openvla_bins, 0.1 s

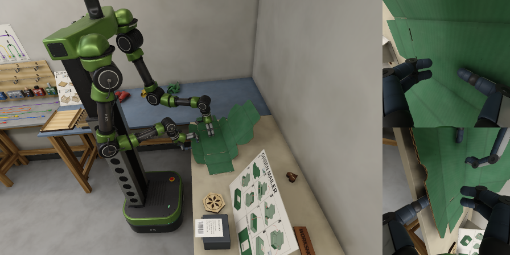R 30 107 1370, 87 31 39, 48 -72 -50, 49, tips 0 -34 130, 12 32 131, -12 32 131. L 133 60 1441, 23 97 3, 1 -4 100, 42, tips 0 28 127, 12 -32 131, -12 -32 131. Base. Camera 992, -10 -77 -63

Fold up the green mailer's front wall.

133 122 124 129 131 125 97 128 128 128 128 128 128 128 128 128 128 128 128 128 128 128 103 128 129 128 128 128 128 128 128 128 128 128 128
